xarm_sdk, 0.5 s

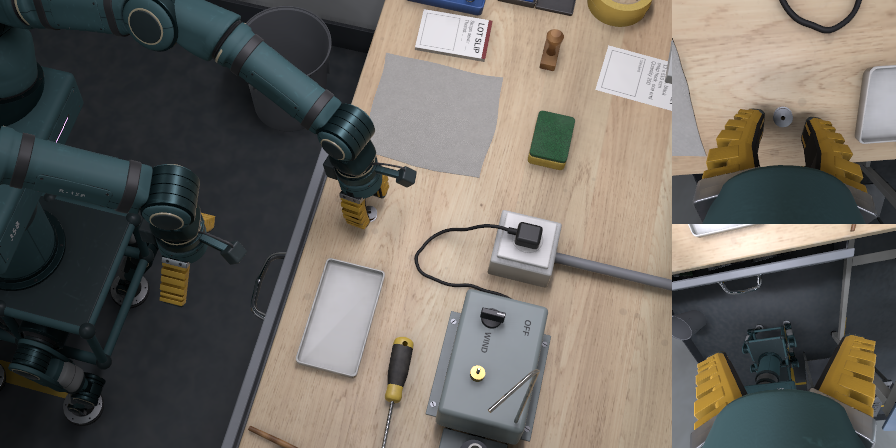R 558 -197 205, 0 0 -100, 0 -100 0, 87. L 762 56 40, 20 -4 -98, -22 -98 -1, 43. Camera 965 -810 1638, -13 45 -88, 96 27 -1
right.set_servo_cartesian([558.1, -197.5, 204.7, 180.0, 0.0, 0.0])
right.set_gripper_position(848)
left.set_servo_cartesian([762.3, 55.9, 39.8, -179.5, -11.8, -12.9])
left.set_gripper_position(415)

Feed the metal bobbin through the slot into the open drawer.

right.set_servo_cartesian([558.0, -197.6, 204.7, 180.0, 0.0, 0.0])
left.set_servo_cartesian([765.1, 55.5, 14.6, -180.1, -4.7, -12.1])
left.set_gripper_position(134)
